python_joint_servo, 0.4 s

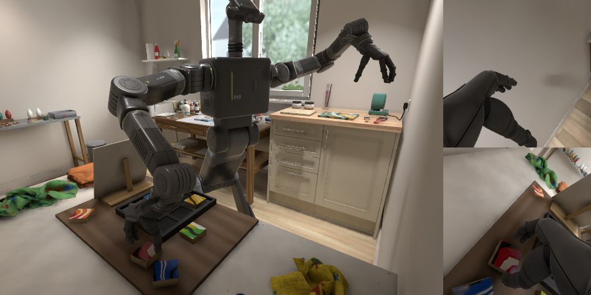R joints 80 57 -112 70 -96 94 -17, 379 -519 58, 0 0 -100, -85 -53 0, 67, tips 15 6 124, 24 88 126, 6 87 125, -10 40 66, -22 39 59. L joints 20 100 9 119 95 -78 30, 362 397 431, 1 0 -100, -100 0 -1, 96, tips 15 12 123, 21 -106 124, 4 -106 125, -13 -107 122, -28 -104 102. Torso joints 367. Base. Camera 898 -575 470, -83 46 -31, 49 87 -2
right.servo_j([1.394, 0.996, -1.957, 1.224, -1.680, 1.648, -0.293])
right.gripper.move(0.067)
right.move_thumb(0.015, 0.006, 0.124)
right.move_index(0.024, 0.088, 0.126)
right.move_middle(0.006, 0.087, 0.125)
right.move_ring(-0.010, 0.040, 0.066)
right.move_little(-0.022, 0.039, 0.059)
left.servo_j([0.357, 1.746, 0.159, 2.071, 1.651, -1.364, 0.532])
left.gripper.move(0.096)
left.move_thumb(0.015, 0.012, 0.123)
left.move_index(0.021, -0.106, 0.124)
left.move_middle(0.004, -0.106, 0.125)
left.move_ring(-0.013, -0.107, 0.122)
left.move_little(-0.028, -0.104, 0.102)
torso.move(0.367)
base.move(0.000, 0.000, 0.000)

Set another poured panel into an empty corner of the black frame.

right.servo_j([1.342, 0.964, -1.955, 1.169, -1.675, 1.603, -0.294])
right.gripper.move(0.068)
right.move_thumb(0.015, 0.005, 0.124)
right.move_index(0.024, 0.088, 0.125)
right.move_middle(0.006, 0.088, 0.125)
right.move_little(-0.021, 0.039, 0.059)
left.servo_j([0.358, 1.746, 0.159, 2.071, 1.651, -1.365, 0.532])
